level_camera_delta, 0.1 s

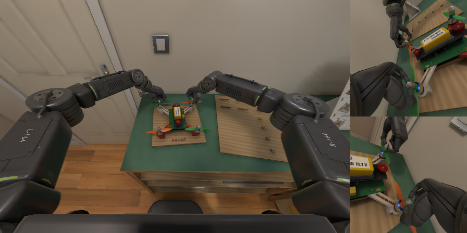R 99 470 514, 2 100 -1, -63 2 78, 12, tips 14 22 90, 14 56 91, 6 37 57, -8 33 51, -18 33 46. L -94 470 504, -2 100 -1, -91 -2 -41, 7, tips 14 -25 90, 15 -53 92, 5 -36 54, -8 -33 49, -18 -34 45. Base. Head 0 50. Camera 562, 0 77 64, 100 0 0

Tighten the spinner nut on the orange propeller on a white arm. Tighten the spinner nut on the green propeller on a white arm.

R498499502501445502501t500500500i500501500m500500504r500500502l500500501 L499499498501446498504t500503500i501497499m500500500r500500501l500500500 B500500500
